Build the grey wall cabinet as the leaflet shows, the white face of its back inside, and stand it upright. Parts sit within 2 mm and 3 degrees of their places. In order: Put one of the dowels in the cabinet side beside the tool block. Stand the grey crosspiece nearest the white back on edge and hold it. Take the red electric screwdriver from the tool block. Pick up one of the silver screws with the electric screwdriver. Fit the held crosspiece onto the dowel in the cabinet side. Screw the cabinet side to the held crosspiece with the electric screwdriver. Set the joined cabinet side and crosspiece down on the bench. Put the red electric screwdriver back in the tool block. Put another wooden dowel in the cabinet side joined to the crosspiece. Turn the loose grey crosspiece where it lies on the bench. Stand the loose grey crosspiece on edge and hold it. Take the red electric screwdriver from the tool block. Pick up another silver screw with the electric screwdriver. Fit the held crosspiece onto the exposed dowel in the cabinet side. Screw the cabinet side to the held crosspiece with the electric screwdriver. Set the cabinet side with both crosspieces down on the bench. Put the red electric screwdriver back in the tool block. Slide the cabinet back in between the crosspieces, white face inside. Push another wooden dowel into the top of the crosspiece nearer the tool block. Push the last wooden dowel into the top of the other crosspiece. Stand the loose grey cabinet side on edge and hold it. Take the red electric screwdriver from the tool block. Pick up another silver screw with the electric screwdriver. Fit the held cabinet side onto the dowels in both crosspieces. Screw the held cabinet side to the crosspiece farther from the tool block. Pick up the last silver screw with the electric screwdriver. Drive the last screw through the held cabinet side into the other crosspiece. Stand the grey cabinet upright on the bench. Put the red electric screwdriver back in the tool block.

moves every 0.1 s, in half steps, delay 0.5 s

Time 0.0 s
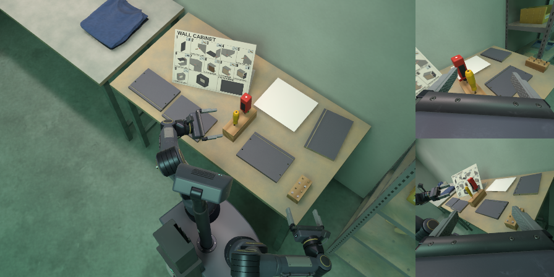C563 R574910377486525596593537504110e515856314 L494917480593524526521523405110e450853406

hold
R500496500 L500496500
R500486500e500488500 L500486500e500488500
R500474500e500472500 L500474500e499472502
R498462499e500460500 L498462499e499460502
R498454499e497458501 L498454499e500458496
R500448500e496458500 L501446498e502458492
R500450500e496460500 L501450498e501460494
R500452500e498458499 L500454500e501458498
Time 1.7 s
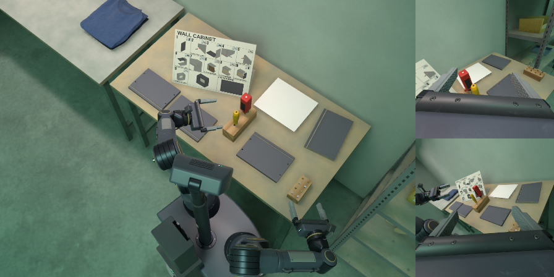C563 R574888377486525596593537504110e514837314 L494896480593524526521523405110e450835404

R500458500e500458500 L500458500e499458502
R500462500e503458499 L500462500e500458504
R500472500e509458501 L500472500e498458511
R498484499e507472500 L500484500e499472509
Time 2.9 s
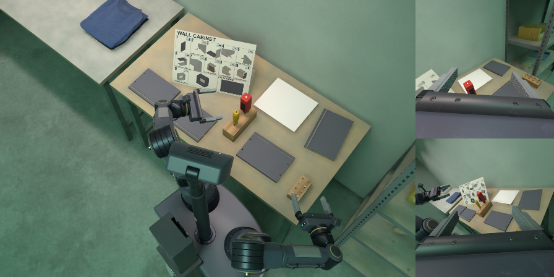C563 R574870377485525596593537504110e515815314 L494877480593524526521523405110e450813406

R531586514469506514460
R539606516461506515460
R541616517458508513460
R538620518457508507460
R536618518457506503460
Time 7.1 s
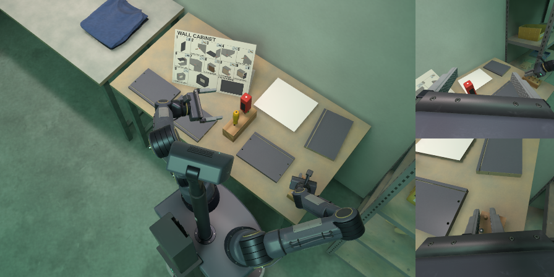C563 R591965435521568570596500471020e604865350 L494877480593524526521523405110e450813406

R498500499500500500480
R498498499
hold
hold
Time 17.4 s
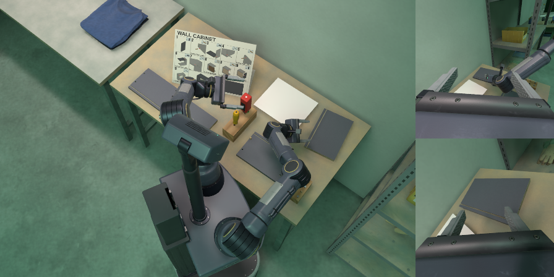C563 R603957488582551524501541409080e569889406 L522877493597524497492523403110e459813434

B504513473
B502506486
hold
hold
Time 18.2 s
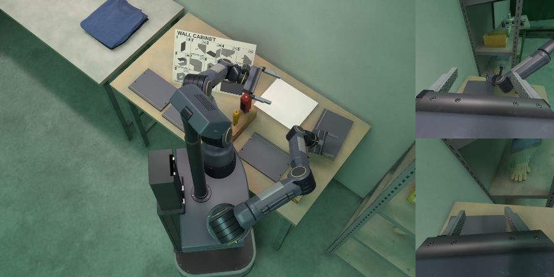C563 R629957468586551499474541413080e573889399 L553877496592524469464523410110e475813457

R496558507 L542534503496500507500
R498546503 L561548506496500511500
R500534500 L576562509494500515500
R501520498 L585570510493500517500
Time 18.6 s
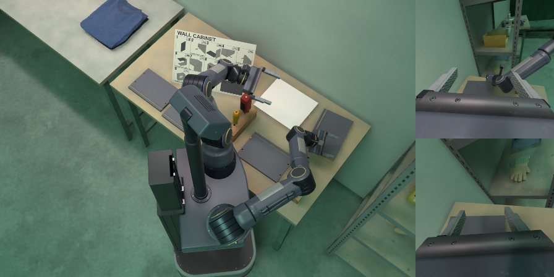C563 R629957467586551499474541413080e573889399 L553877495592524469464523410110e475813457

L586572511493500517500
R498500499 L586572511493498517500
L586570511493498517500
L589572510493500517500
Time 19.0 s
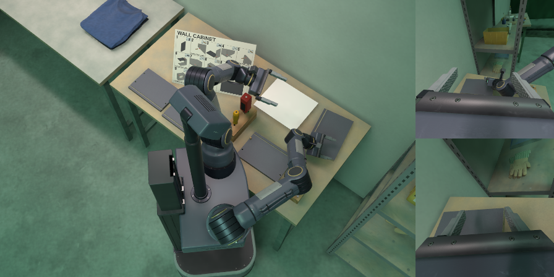C563 R629968469586551499474541412080e571898403 L562884497591528468463518409110e478814468

R499498497 L588572512493500517500
L585570512493498517500
L586570511493498517500
L588572512493500517500
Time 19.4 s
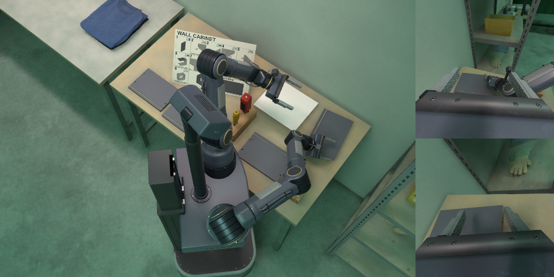C563 R629971469586551499475541413080e570900404 L581900500586537466461508408104e489818489

L585572512493500517500
L585572512493498517500
L588570512493498517500
L588568512493500517500
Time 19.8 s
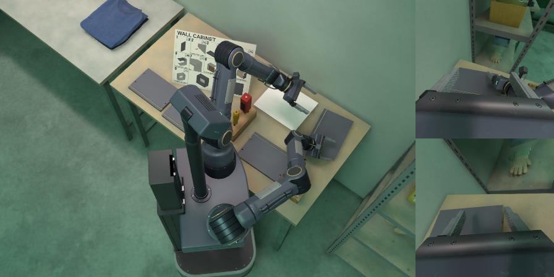C563 R629971469586551499475541413080e570900403 L601916502581545463460497408104e506829505

L588570512493500517500
L588572512493498517500
L588572512494498515500
L585570512494500515500
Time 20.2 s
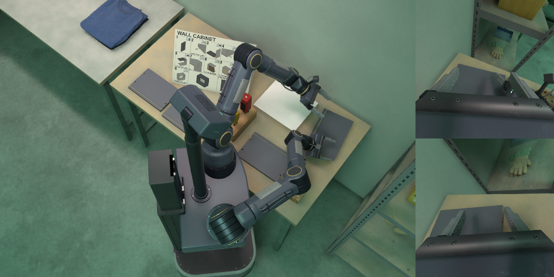C563 R629971469586551499474541413080e570900403 L620932505575553460461486409104e525843512

L571566509495500513500
L553560505497498510500
L530554501497498505500
L510548499
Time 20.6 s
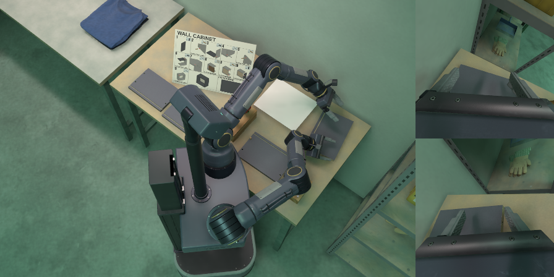C563 R629971469586551499474541413080e570900403 L639948508568559456463476410104e545861510

L501530498
L499516497
L497506498
hold
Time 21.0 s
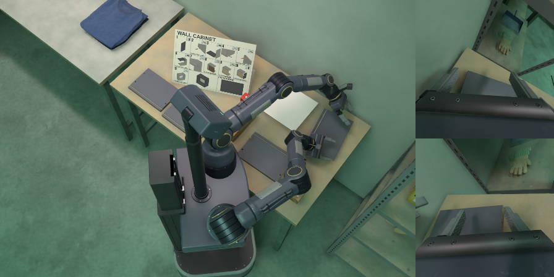C563 R629971469586551499474541413080e570899403 L655963510561564453466469412104e559885504

L498498499
hold
hold
hold
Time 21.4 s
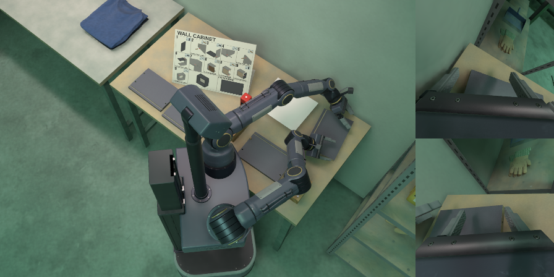C563 R629971469586551499474541413080e570899403 L657971510561564453466467412104e560895503

hold
L496496495
R498496496 L494494494
hold
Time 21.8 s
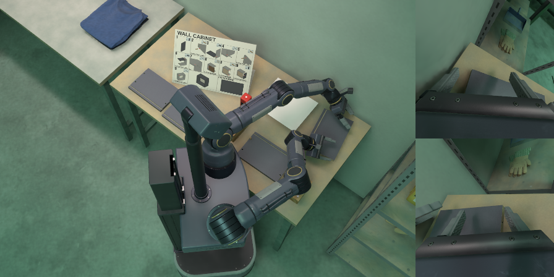C563 R629971469586551499474541413080e570900403 L657971510561564453466468412104e560896504

hold
hold
R500502496 L499500495
R501506494 L499504490
R504510493 L500510484502502501500
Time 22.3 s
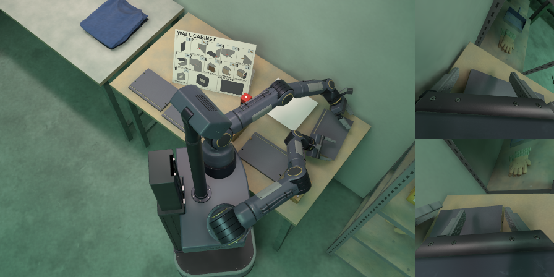C563 R629971469586551499474541413080e570899403 L656971510561564453466468412104e560895504

R506512494 L499514481
R507512500500502500500 L496512479500502500500
R507506504 L493506480
R506500510 L491500483
R507498511 L489498482
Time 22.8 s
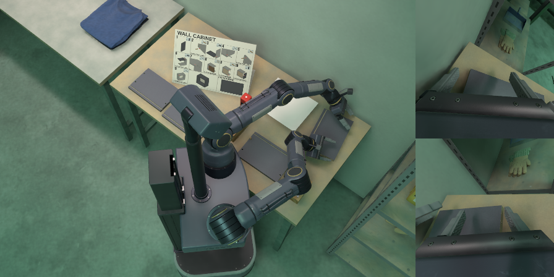C563 R630971469586551499474541413080e571900403 L656971509561564453466468412104e560895503

R506498510 L490496485
R505496512 L490494481
R501480514 L489480482
R496460514 L487462483
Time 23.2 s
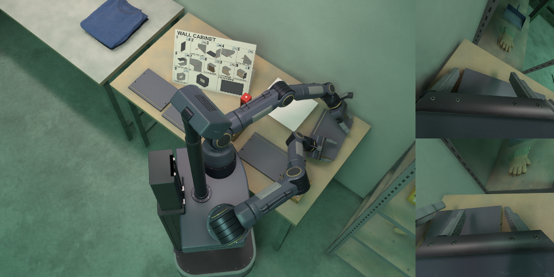C563 R631974469586551498474541413080e570902404 L656974505560564453465468412104e561895502

R491440516 L480446486
R487432518 L477440489
R482430522 L472438493
R476432525 L468438495
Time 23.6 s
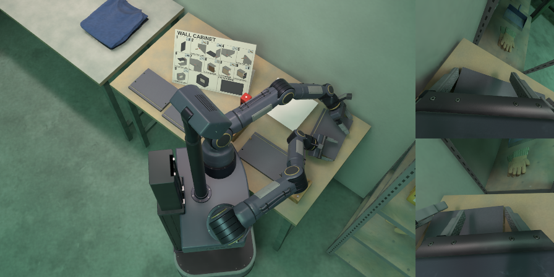C563 R632974470585552496472539412081e568904406 L655974504562565455466470411106e561891503

R471434530 L462442499
R469440530 L459446499
R465446533 L455452502
R462452534506496494500 L452458502493504500500
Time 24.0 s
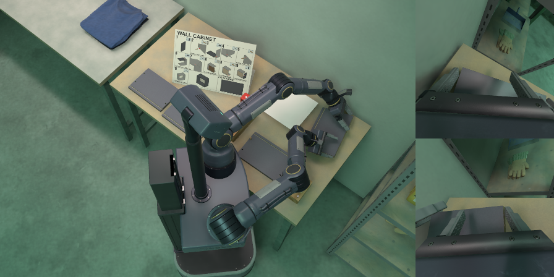C563 R630965471585553496472539412081e569897405 L653964506562565455466471411106e558881504

R462460534502494489500 L451466504489504496500
R459466534497494482500 L451470504484504488500
R461474535492496474500 L451476504480504479500
R462480534489496468500 L451480504477504475500
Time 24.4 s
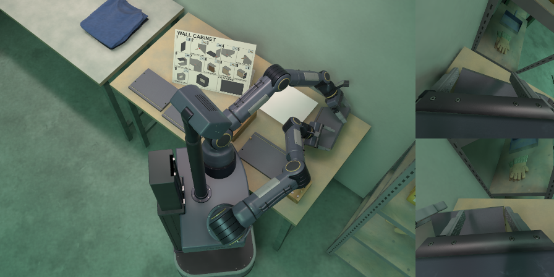C563 R624953475585553495471539412081e568889406 L647952509562565456466471410106e553869506

R462486534490494466500 L451484504477506473500
R462490534489494468500 L452488502477506473500
R463494532489494471500 L455492502477506475500
R464498530491494472500 L456494500479506476500
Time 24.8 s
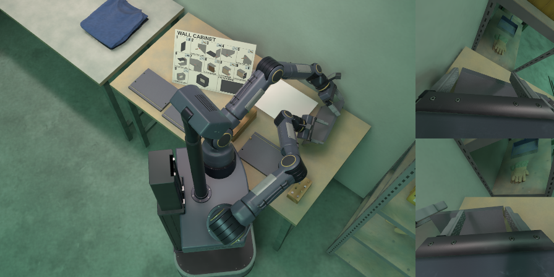C563 R615945480588548494474537411081e563886412 L638944515566560454465470411106e544862511

R468500528493494475500 L459496499480506479500
R472502525495494481500 L463498497482506483500
R481504521496492486500 L470500492486506488500
R488504516501492491500 L480500486488506493500
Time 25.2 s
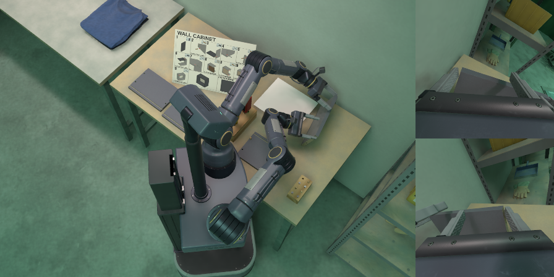C563 R607942485596526489481530406081e553890422 L629941520576539448458468415106e534865521

L487500483490508497500
hold
hold
R500502507 L495500481
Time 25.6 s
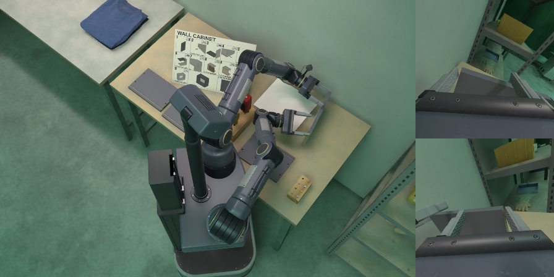C563 R599942490599508487486523404081e543897429 L621940524581520445452468418106e528872528

R500502504 L497500485
R497502498 L499500490
R493502492 L502500497
R493500484 L506500506
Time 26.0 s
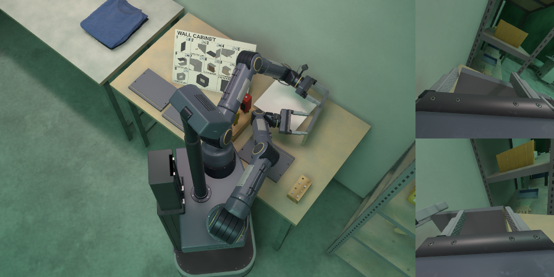C563 R597942491599503488487522403081e540899431 L620940525582514444451468419106e526874530

R490492481 L508492514
R488476481 L507476516
R490462481500498500500 L506462510502502501500
R504456470496492507500 L501454503511508502500
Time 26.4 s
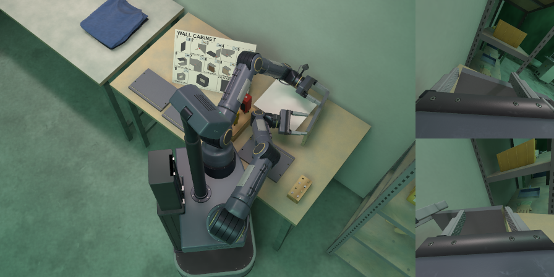C563 R597943490599504489489523403080e541898430 L620941525581514443449467421104e527875530

R516460456490482513500 L498456492521518500460
R530472436484470523500 L491466479532530500460
R540484424480462530500 L487478471543538502460
R544492412478458534500 L482488467549544503500
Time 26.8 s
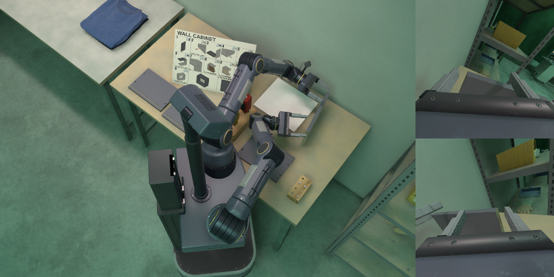C563 R595940487600504491490524403080e544894428 L622938528580514441448465422104e528876529

R541502413476458533500 L482498467547544502500
R538510414476458533500 L482506471548544500460
R538516414477456535500e524436350 L483510474550544501472
R535520416478458534500 L483512474549544503500
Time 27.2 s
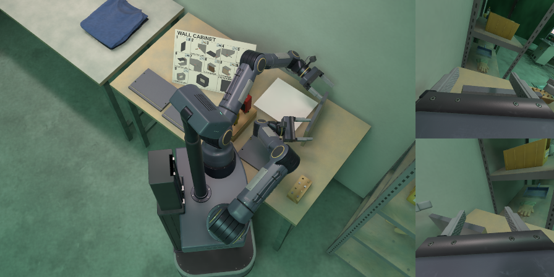C563 R600933476598517507505515401080e556877416 L621930526569526432436479426104e530870526

R530522420480460530500 L482512476549544503500
R521518440487470522500 L483512478547544502500
R513510461493480517500 L484512479548544500500
R505504484 L484510479550544501500
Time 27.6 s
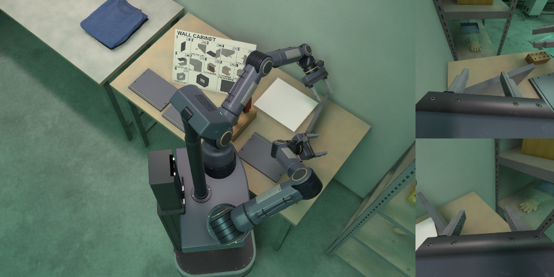C563 R609934458584543532534502406080e570859385 L618931519545553428414502448064e536863520

R500500493499498502500 L484510479549544503500
R497498498 L487508483549544503500
L488508484550542501500
L488506484547542502500
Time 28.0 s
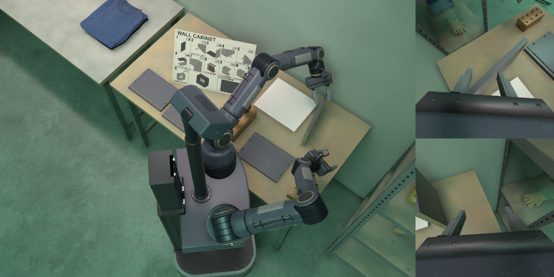C563 R616938443564562545557500418080e570850360 L615934515522578441403514482050e541857511

L488504484543538502500
L493502489532528500500
L495500493521518500500
hold
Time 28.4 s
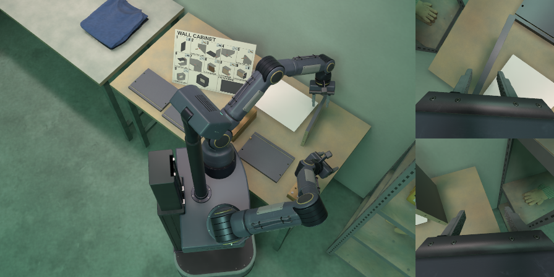C563 R616938442562564545559500419080e570848358 L612936511505595470403512520050e544848500

hold
L498498499500500500500
hold
hold
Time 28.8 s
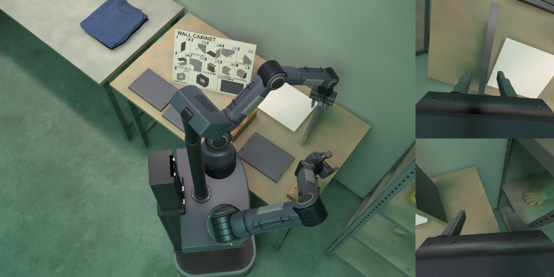C563 R616938442562564545559500419080e569848358 L610938509501600497411502546050e545841489

hold
L497506498
L497514498
L499530497
L499544497
L498556496500502500500
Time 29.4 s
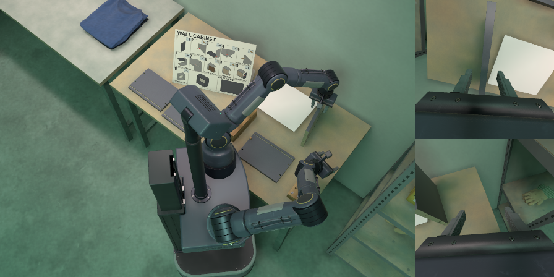C563 R616938442562564545559500419080e569848358 L610938508500600500412500548050e545840488

L498558496
L499558497
L498552499
L498540499503502499500
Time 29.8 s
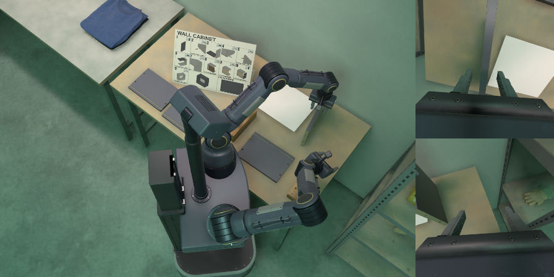C563 R616938442562564545559500419080e569848358 L610943508500600500412500548050e546842488

L499524497
L499508497500500500500
hold
hold
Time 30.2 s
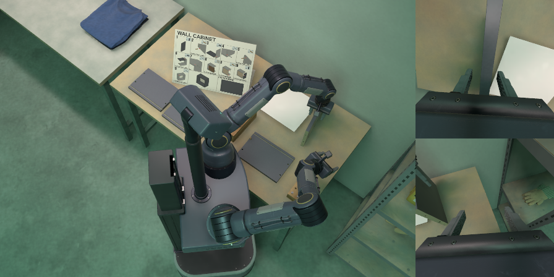C563 R616938442562564545559500419080e569848358 L610955508500600499413500549050e551847489

L497496498500500500460
L497498498500500500460
L498498499500500500460
hold
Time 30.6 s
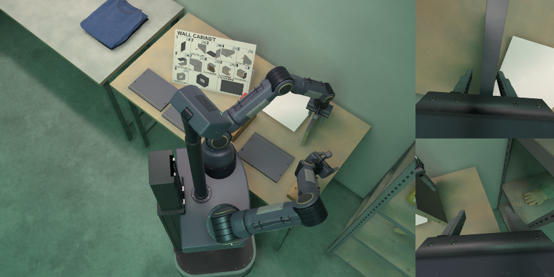C563 R616938442562564545559500419080e569848358 L610960508500600500413500549050e553851489

L499498497500500500460
L499498497500500500467
hold
hold
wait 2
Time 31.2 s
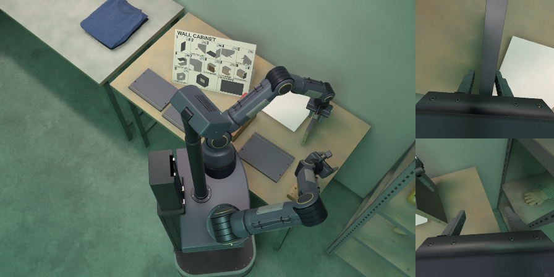C563 R616938442562564545559500419080e569848358 L610960508500600500413500549033e553851490

hold
R489500507500494500500 L498488499
R477502519500486500490 L498478499
R456502539500472500500 L498462499
R435502557500458500500 L497452498
R418502573500448500500 L498452499
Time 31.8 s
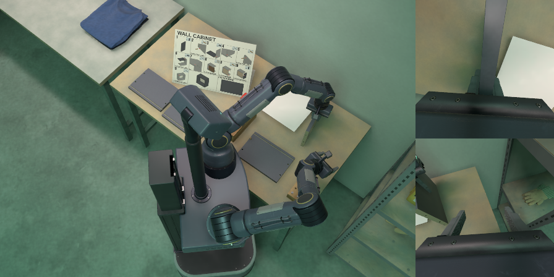C563 R616938442562564545559500419080e569848358 L610960508499600500413500549016e553851489

R410504580500444500500 L498466499
R406504582502442501500 L498482499
R405504579502442501500
R409502577500442500500
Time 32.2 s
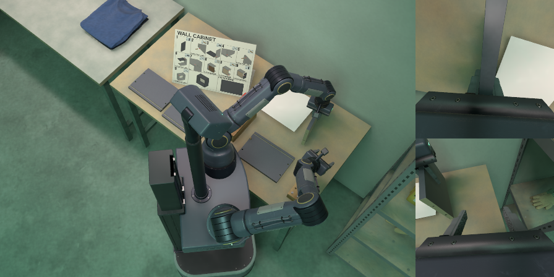C563 R610939448555564554570500429070e570849358 L610956508500600500413500549016e552849489

R406504578500442500500 L499496497
R406504575502442501500
R404504574502442501500
R405502572500440500500
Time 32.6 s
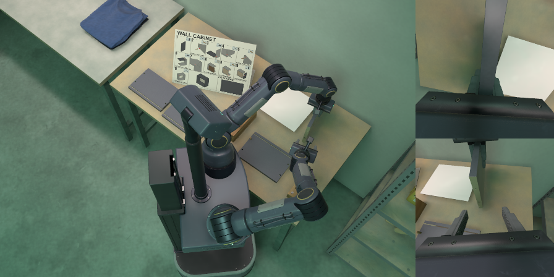C563 R591940466527564571593500464070e571851363 L610950508500600500413500549016e550846489

R408502571500442500500
R409504570502442501500e483542581
R404504569502442501500e480550583
R414502561500446500500
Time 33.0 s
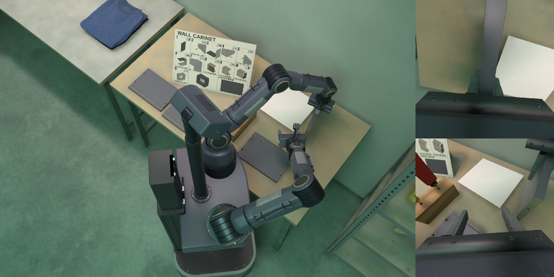C563 R570941483494564576600500507070e570853376 L610950508500600500413500549016e550846488

R421502556500450500500
R441502542502464501500
R463500525502478501500
R483498509
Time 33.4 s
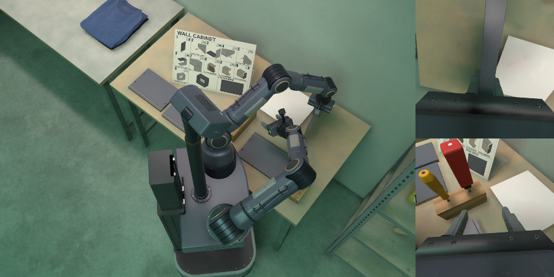C563 R551943499462564566587500550070e565858394 L610950508500600500413500549016e550846488

R493498500500496500500
hold
hold
R495500501
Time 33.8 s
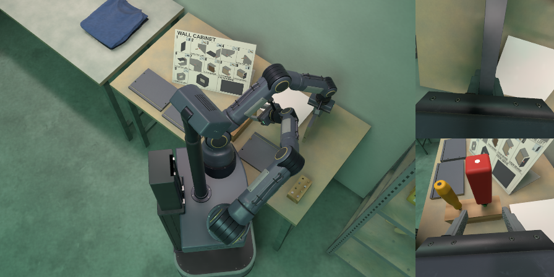C563 R536944510443564551567500574070e559868411 L610950508500600500413500549016e550846488

R490502506
R480506514
R472512521
R464514526503500499500
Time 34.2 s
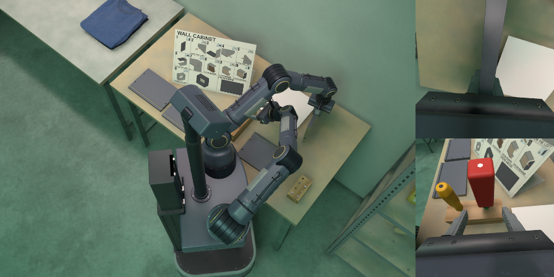C563 R535943511441564549564501577070e557870413 L610950508500600500413500549016e550846488

R462516529503502499500
R462516529
R467512525
R476508518
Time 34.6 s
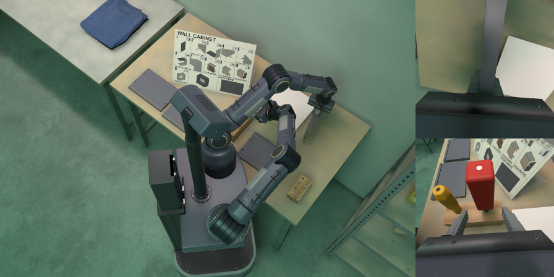C563 R532945514441564549564501577070e556871415 L610950508500600500413500549016e550846488

R485504510
R491502504
hold
hold
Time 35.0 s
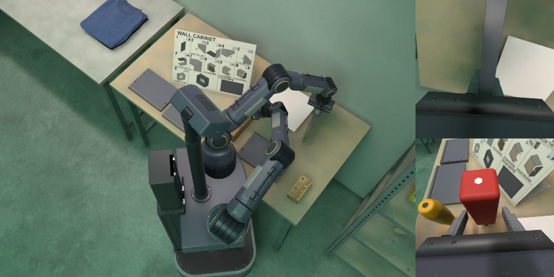C563 R524949520441564550565500576070e551875420 L610950508500600500413500549016e550846488

R499498497501500498460
R499498497501500498460
R499498497500500500460
hold
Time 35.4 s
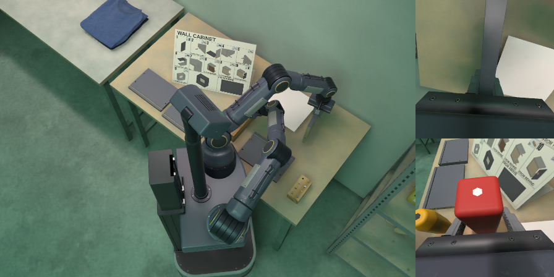C563 R522950523442564550565500576070e549877423 L610950508500600500413500549016e550846488

hold
R498498496500500500460
R498498496500500500460
R498498496500500500490
R497498498500500500490
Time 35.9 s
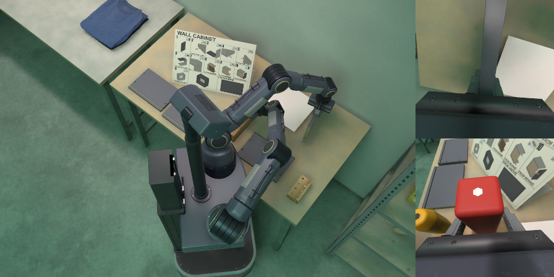C563 R522950523442564550565499576070e549877423 L610950508500600500413500549016e550846488

R498498499500500500490
hold
hold
R498498496
